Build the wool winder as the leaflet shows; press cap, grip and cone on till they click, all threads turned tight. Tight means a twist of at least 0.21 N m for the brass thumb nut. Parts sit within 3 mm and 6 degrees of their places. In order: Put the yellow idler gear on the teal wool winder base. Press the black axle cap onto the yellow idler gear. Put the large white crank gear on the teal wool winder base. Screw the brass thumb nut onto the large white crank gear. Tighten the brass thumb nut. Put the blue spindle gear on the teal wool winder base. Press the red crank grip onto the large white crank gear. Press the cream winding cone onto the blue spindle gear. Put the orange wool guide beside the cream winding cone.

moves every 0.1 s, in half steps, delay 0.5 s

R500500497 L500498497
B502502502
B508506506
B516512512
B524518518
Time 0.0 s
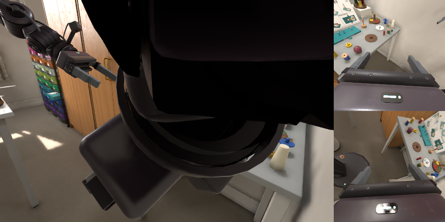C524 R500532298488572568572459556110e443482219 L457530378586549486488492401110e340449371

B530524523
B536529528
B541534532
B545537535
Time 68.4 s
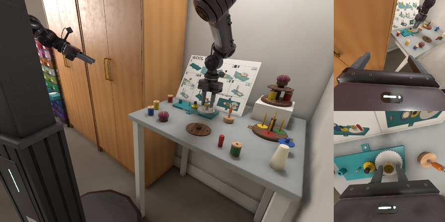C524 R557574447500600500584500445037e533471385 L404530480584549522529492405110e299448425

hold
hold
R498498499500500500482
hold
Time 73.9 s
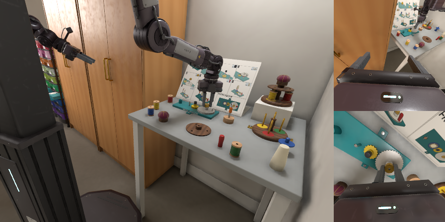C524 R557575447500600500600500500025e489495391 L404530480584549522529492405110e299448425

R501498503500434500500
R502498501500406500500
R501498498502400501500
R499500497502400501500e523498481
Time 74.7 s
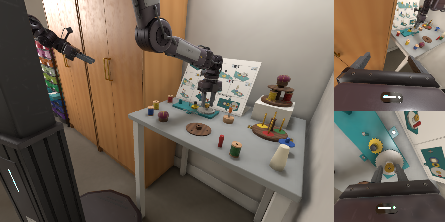C524 R557574447500600500591500542037e491496389 L404530480584549522529492405110e299448425

R499498497500400500500
R499498497500400500500
R500498500500400500500e546480498
R500498500500402500500
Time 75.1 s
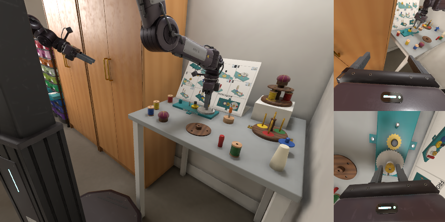C524 R557574447500600500535500594037e496495385 L404530480584549522529492405110e299448425

R501498498499402502500
R499498497499400502500
R501498498502400501500
R501498498502400501500
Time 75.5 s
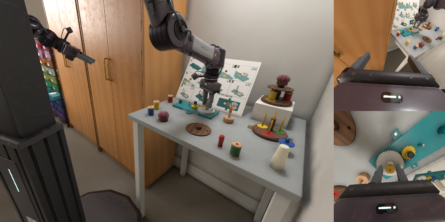C524 R557574447501600500458500591037e503493383 L404530480584549522529492405110e299448425

R499498497500400500500
R498498499500400500500
R498498499500400500500
R500498500500400500500
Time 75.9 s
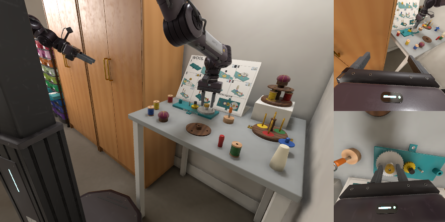C524 R557574447500600500406500535037e513488382 L404530480584549522529492405110e300448425

R499498497500400500500
R499498497502400501500
R498498499502400501500
R500498500500400500500
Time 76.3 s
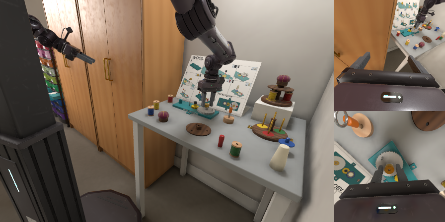C524 R557574447500600500413500450037e522481382 L404530480584549522529492405110e300448425

R501498498501400498500
R499498497501400498500
R498498499500400500500e510488508
R498498499500400500500
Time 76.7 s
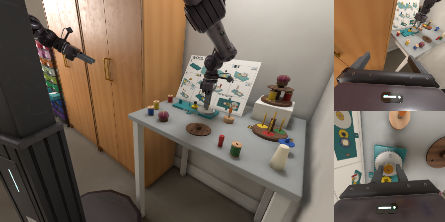C524 R557575447500600500473500404037e528477383 L404530480584549522529492405110e300448425

R499498497500400500500
R499496497500400500500
R499498497500400500500
R498498499500398500500
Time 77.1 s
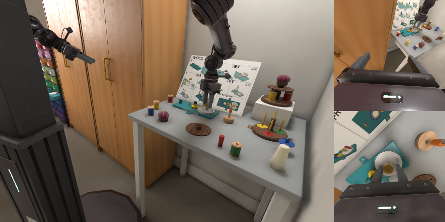C524 R557575447500600500540500408037e531473384 L404530480584549522529492405110e300448425

R501498498500398500500
R499498497500422500500
R499498497500464500500
R498498499
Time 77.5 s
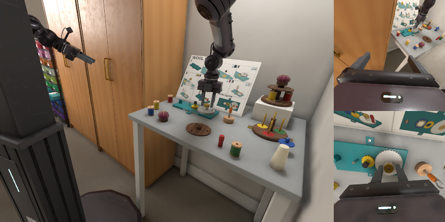C524 R557574447500600500593500462037e533470385 L404530480584549522529492405110e299448425

hold
R499498497502502501482
hold
R499498497500500500500
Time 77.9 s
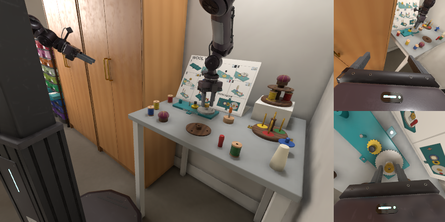C524 R557574447500600500594500535037e536466387 L404530480584549522529492405110e299448425

hold
hold
hold
hold
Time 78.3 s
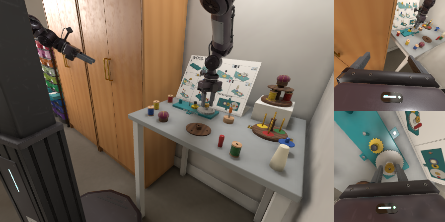C524 R557574447500600500594500535037e536466386 L404530480584549522529492405110e299448425

hold
R498498499500544500500
R498498499500586500500
R498498499500598500500
R498498499500600500500
R500498500500602500500e481522499
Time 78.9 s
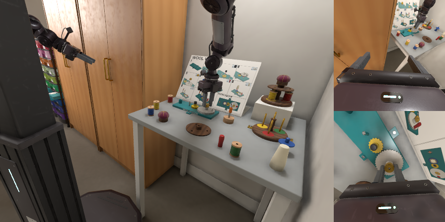C524 R557574447500600500594500535027e536466386 L404530480584549522529492405110e299448425

R500498500500600500500
R503498499500600500500
R503498499500602500500
R503498499500600500500
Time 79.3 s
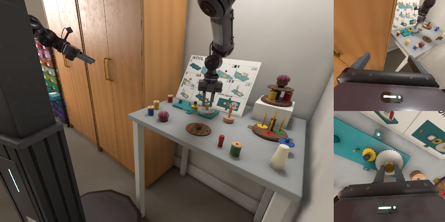C524 R557574447500600500594500466027e534469385 L404530480584549522529492405110e299448425

R503498497500600500500
R503498497500600500500
R504498495500600500500
R504498495501602498500e478524495
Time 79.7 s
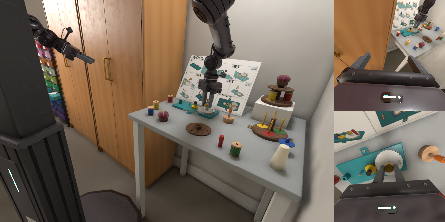C524 R556574447500600500552500414027e531473384 L404530480584549522529492405110e299448425

R505498493501602498500
R503498493500600500500
R503498493498600499500
R501498492498600499500
